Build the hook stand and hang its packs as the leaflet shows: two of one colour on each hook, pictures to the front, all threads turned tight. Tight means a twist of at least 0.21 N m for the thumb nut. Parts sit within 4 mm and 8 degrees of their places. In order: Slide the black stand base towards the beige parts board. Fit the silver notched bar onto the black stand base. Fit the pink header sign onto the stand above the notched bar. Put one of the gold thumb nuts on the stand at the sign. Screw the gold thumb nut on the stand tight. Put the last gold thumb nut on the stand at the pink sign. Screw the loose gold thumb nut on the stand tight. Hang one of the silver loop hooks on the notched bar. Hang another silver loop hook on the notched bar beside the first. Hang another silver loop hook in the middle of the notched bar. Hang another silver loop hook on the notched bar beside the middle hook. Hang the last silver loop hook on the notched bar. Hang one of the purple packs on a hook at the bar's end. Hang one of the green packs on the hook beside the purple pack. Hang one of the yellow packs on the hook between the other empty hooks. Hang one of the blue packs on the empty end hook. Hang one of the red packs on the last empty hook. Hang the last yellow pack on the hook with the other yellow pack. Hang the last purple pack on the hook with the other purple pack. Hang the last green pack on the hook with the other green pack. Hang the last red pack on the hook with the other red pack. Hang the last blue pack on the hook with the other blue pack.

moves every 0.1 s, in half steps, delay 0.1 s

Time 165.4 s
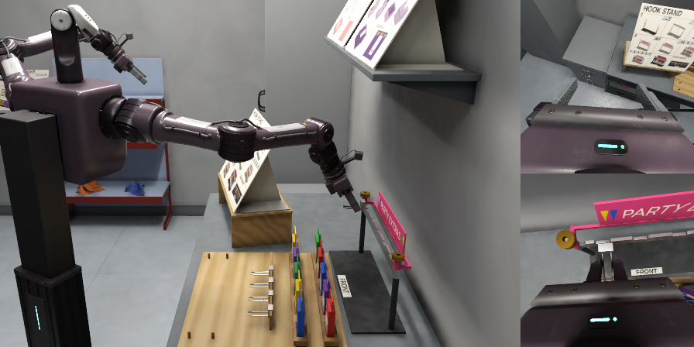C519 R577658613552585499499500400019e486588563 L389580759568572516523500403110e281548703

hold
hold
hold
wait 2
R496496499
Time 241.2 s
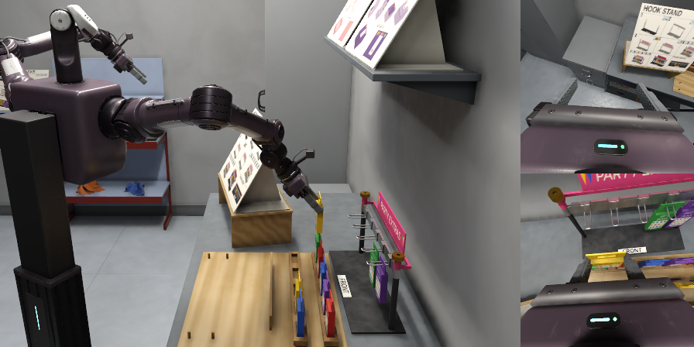C519 R549652602564577499499500400057e473563544 L389581759568572516523500403110e281548704

R552566476
R535572482
R520558488500498498500
R509540492
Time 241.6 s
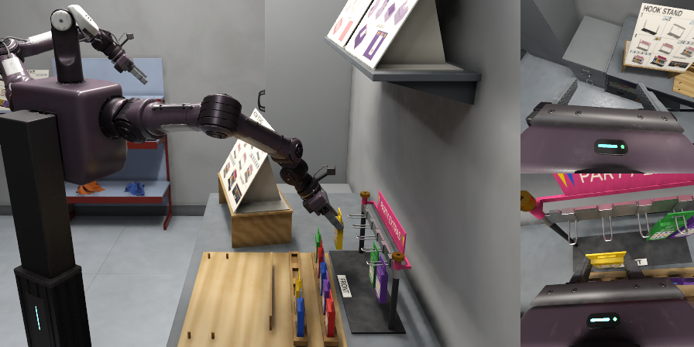C519 R563665597564577499499500400057e478569548 L390581759568572516523500403110e281548704

R501518496
hold
hold
hold
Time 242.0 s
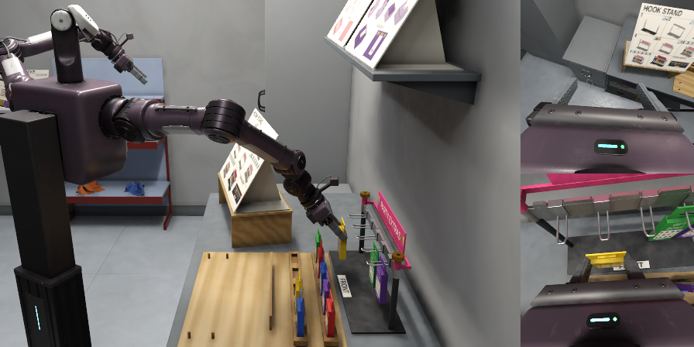C519 R564671596564577500500500400057e479572549 L389581759568572516523500403110e281548704

hold
hold
R496498501
R496496501
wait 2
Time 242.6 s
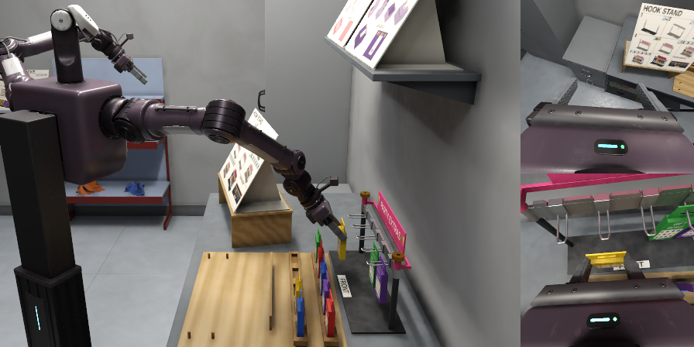C519 R564671596564577500500500400057e479572549 L389581759568572516523500403110e281548704

hold
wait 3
R512498499
R527500500
R531500500
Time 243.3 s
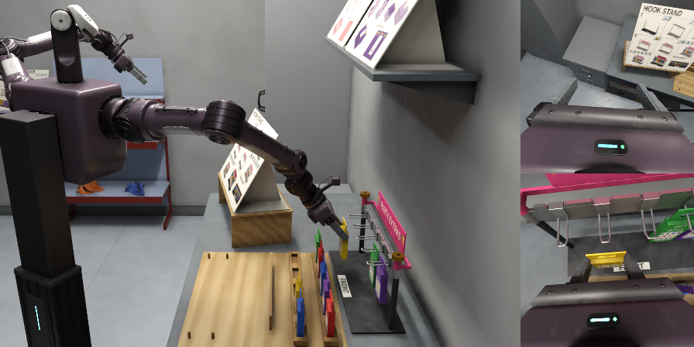C519 R566671596564577499500500400057e479573550 L389580759568572516523500403110e281548704

R528498498500500498500
R528498498
R531498500
R531500500
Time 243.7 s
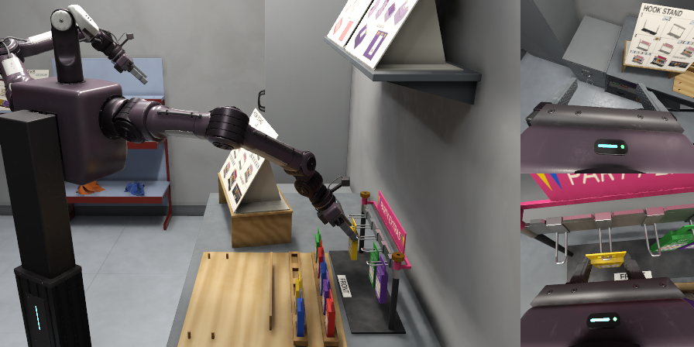C519 R574672596565576499500499400057e481577552 L390581759568572516523500403110e281548704

R528500498
R526500498
R522502499
R512500497
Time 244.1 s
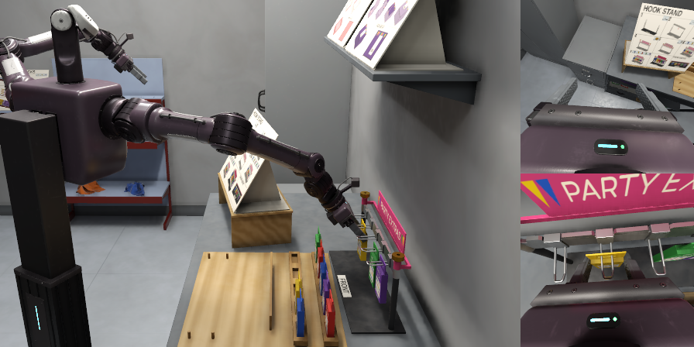C519 R581672596565576499500499400057e483581555 L389581759568572516523500403110e281548704

hold
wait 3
R498498500500500500510
R498498500500500500506
hold
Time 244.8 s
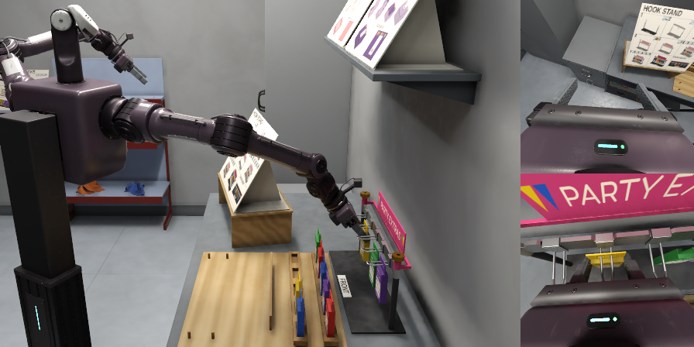C519 R582673596565576499500499400057e483583556 L389581759568572516523500403110e281548703

hold
R491488498
R482472500
R473456500
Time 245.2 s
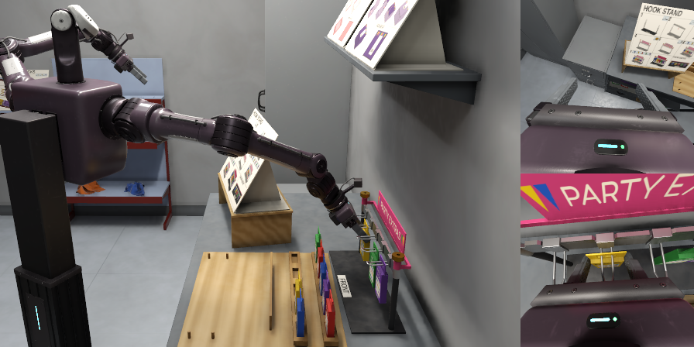C519 R581672596565576499500499400063e483582555 L390581759568572516523500403110e281548704

R467444499
R462444496502500500511
R463454490
R457470472
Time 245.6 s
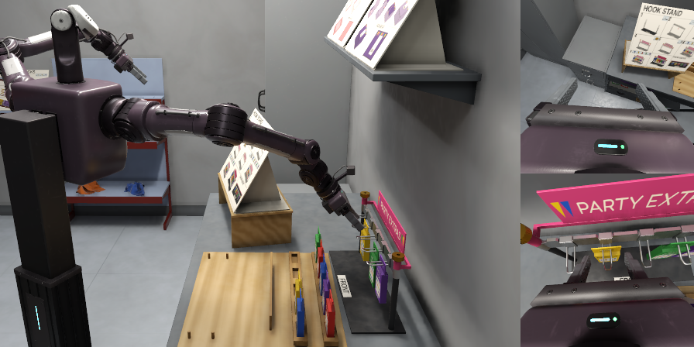C519 R575661596565576500500500400063e480573550 L389581759568572516523500403110e281548703

R444482451
R435490434500502500500e458444468
R431494425e452446467
R430498423
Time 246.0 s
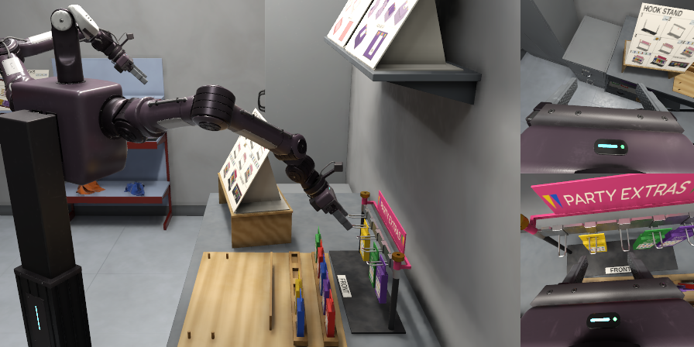C519 R564657586565576499499500400074e472561543 L390581759568572516523500403110e281548704

R430504421
R434512420
R438520421
R439522419
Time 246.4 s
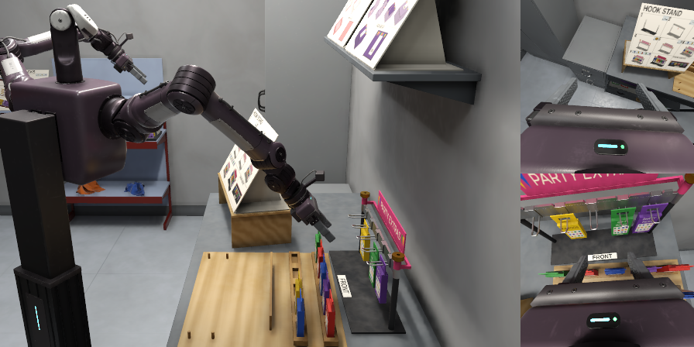C519 R549658568565576499499500400074e461550538 L389580759568572516523500403110e281548704

R441522417500502502500
R441522417
R441522417
R439524417
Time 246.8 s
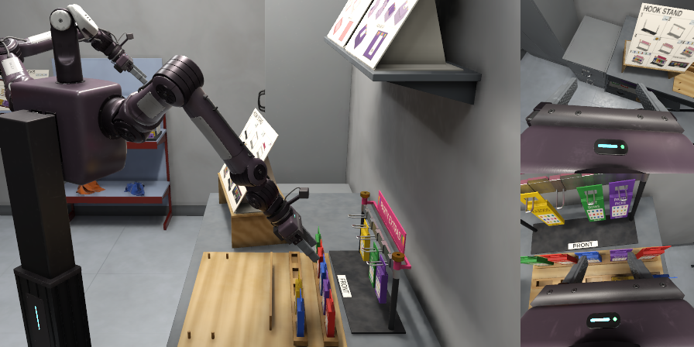C519 R538663553564577499498500400074e454545536 L389581759568572516523500403110e282548704

R439524419
R442526422500502500500
R447528426
R456528438
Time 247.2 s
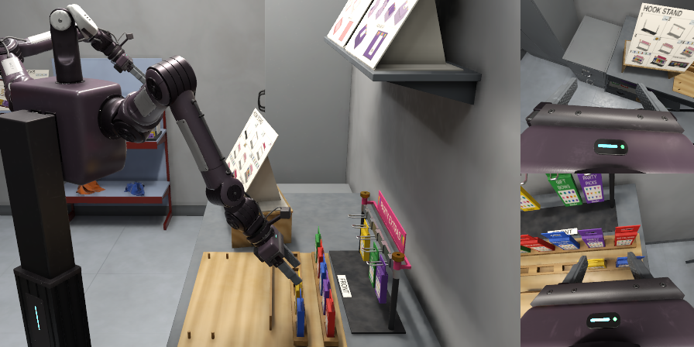C519 R524669532564577498497500400074e451545534 L389580759568572516523500403110e282548704

R468522456
R480512474
hold
hold
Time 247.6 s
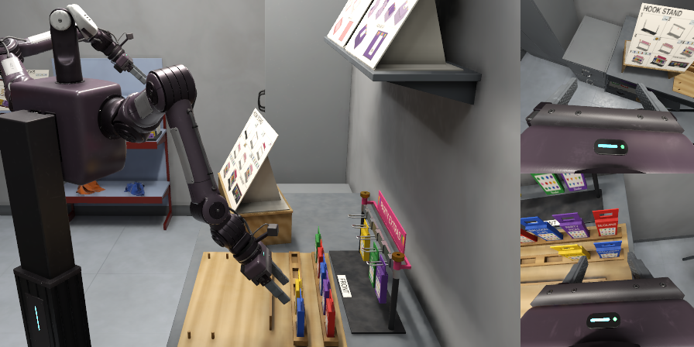C519 R517674522564577498497500400074e452549532 L389580759568572516523500403110e282548704

hold
hold
hold
hold
hold
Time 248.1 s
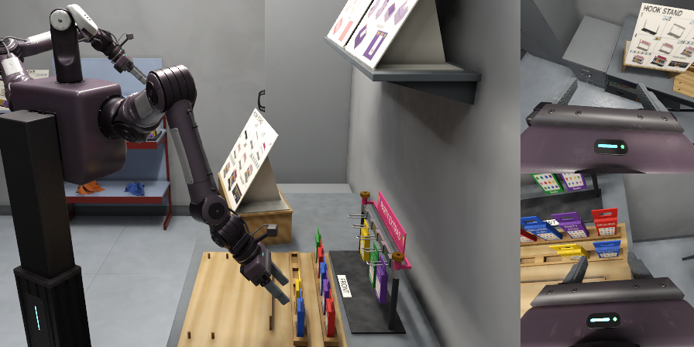C519 R517674522564577498497500400074e452549532 L389581759568572516523500403110e282548704

hold
R508514498
R522530497
R532542497
R534544497
